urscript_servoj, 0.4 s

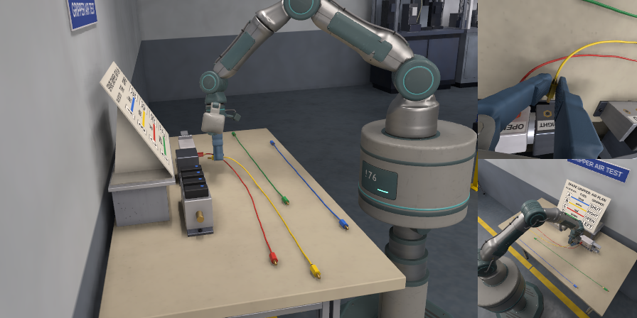R joints 41 50 86 16 48 -27, 530 -364 58, 9 19 -98, 41 89 21, 12. Torso joints 207. Base. Camera 1142 928 554, -44 -83 -33, -87 48 -4
servoj([0.7105, 0.8716, 1.4966, 0.2715, 0.8418, -0.4662])
rq_move(222)
set_torso([0.207])
set_base([0.000, 0.000, 0.0000])

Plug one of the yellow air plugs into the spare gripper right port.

servoj([0.6949, 0.9212, 1.4003, 0.2476, 0.8986, -0.5260])
rq_move(255)
set_base([0.000, 0.000, -0.0001])
